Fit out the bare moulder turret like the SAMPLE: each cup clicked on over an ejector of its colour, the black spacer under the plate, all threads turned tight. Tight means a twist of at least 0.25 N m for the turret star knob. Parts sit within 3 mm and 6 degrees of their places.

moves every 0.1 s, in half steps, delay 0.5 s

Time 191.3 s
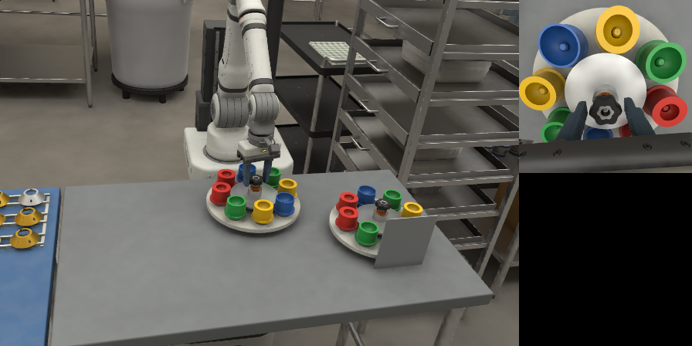C531 R518700576500600500412500453050e499582646

R500498500500384500500
R500500500500384500500
R500500500500384500500
R500500500500384500500
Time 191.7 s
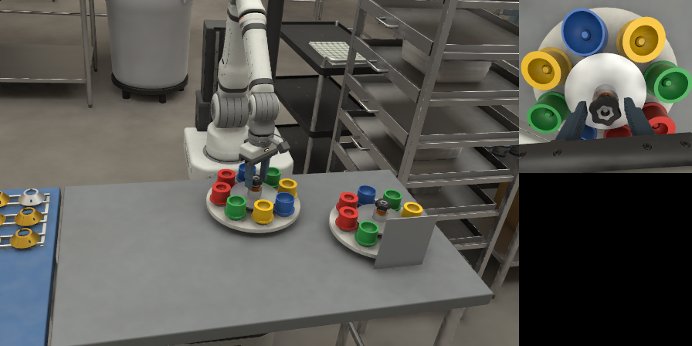C531 R518700576500600500441500419050e499582646

R500500500500384500500
R500500500500384500500
R500500500500384500500
R500500500500384500500
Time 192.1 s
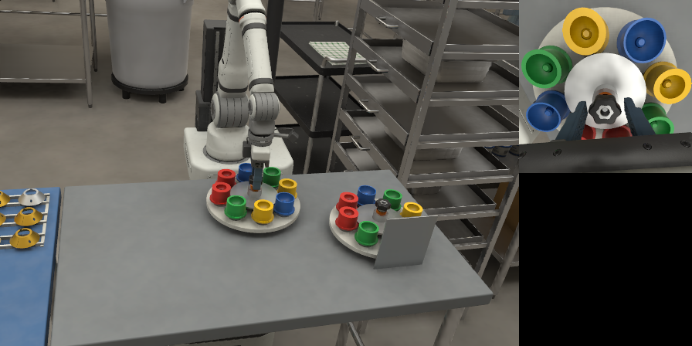C531 R518699576500600500518500402050e499582646

R500500500500384500500
R500500500500384500500
R500498500500384500500
R500498500500384500500
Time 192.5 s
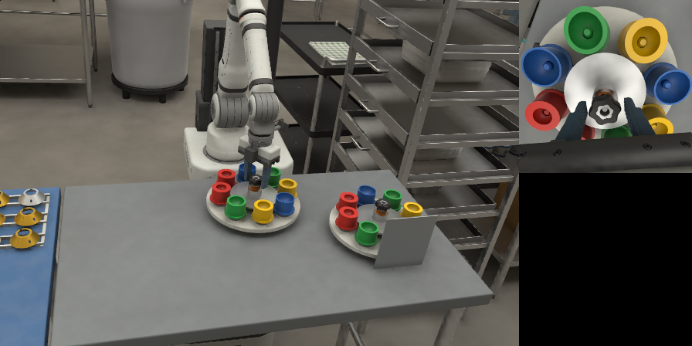C531 R518700576500600500588500453050e499582646

R500500500500384500500
R500500500500384500500
R500500500500384500500
R500500500498384500500
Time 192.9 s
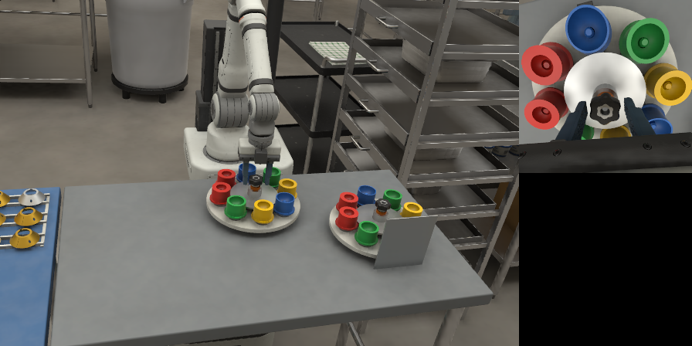C531 R518700576500600500595500532050e499582646

R500500500498384500500
R500500500500384500500
R500500500500384502500
R500500500500384500500
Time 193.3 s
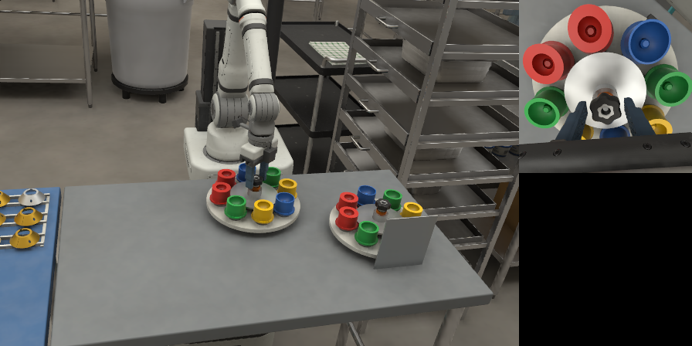C531 R518700576500600501552499586050e499582645

R500498500500388500500
R498498500500420500500
hold
R500500500500492500500
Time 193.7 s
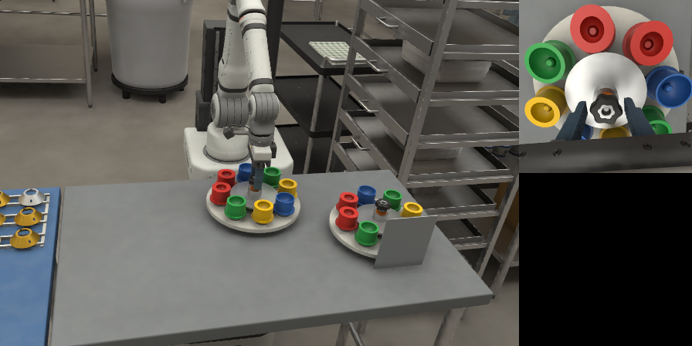C531 R518700576500600500465500594050e499582645

hold
hold
R500500500500500500475
hold
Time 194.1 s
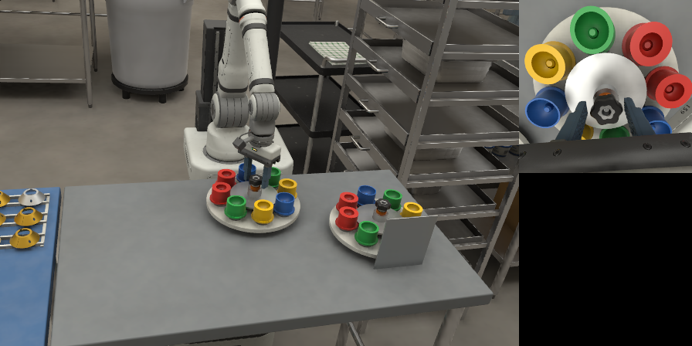C531 R518699576500600500415500553050e499582646

hold
hold
hold
hold
R502500500498518500500
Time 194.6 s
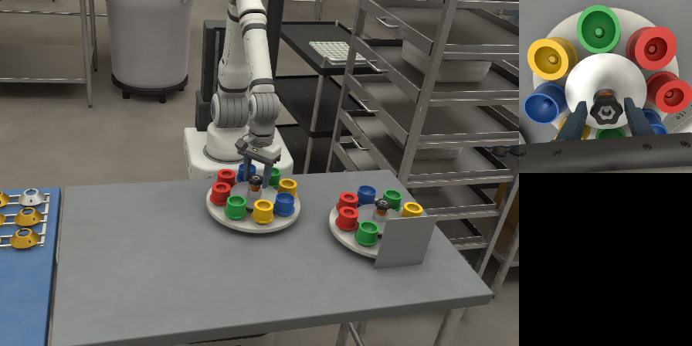C531 R518699576500600500415500552047e499582645

R502500500498560500500
R502500500498598500500
R502500500498614500500
R502500498500618500500
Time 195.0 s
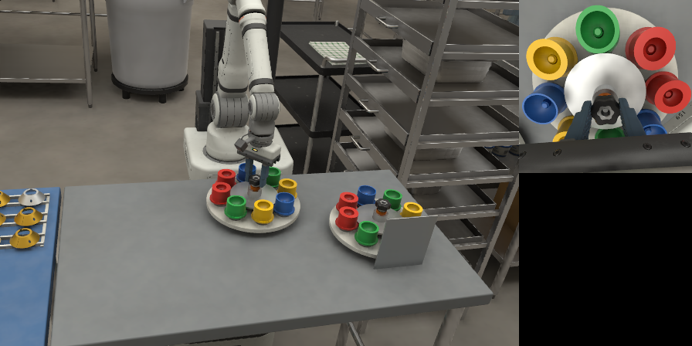C531 R518700576500600500415499552036e499582645

R502500498500620500500
R502500498498620500500
R502500498500618500500
R502500498500618500500
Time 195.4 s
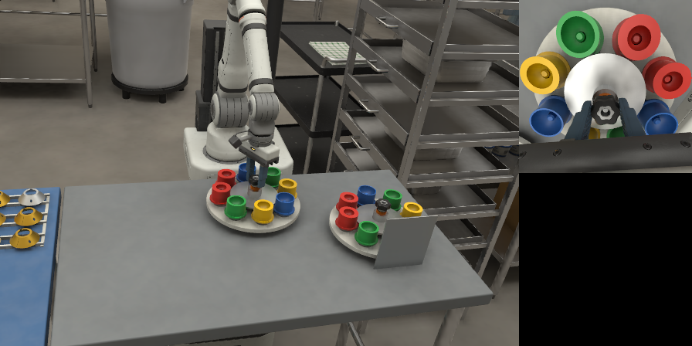C531 R518700576500600500446499584036e499582646

R502500496500620500500
R502500496500620500500
R502500496500620500500
R502500496500618500500
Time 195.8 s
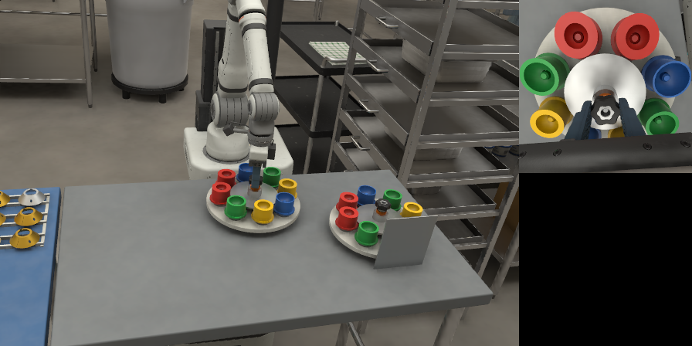C531 R518700576500600500524500597036e499582646

R502500496500618500500
R500500496500618500500
R500500496500620500500
R500500496500620500500
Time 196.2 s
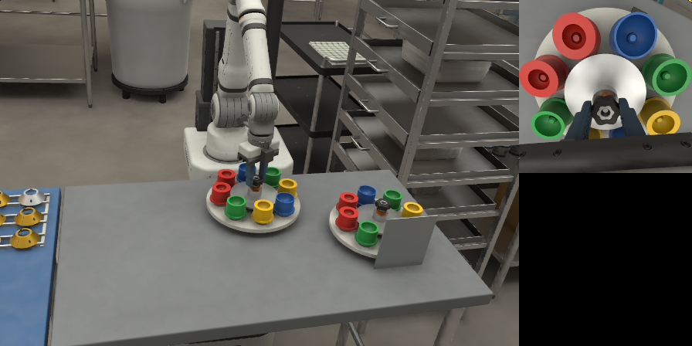C531 R518700577500600500587500549036e499582646

R500500496500620500500
R500500496500618500500
R498500496500618500500
R498500498500614500500
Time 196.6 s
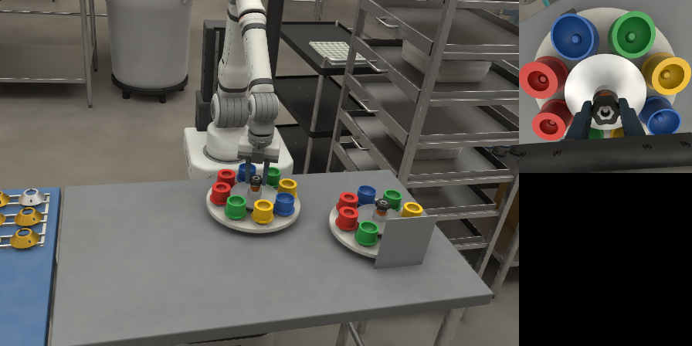C531 R518700577500600500596500471036e499582646

R498500498500604500500
R498500498500590500500
R498500498500574500500
R498500498500562500500
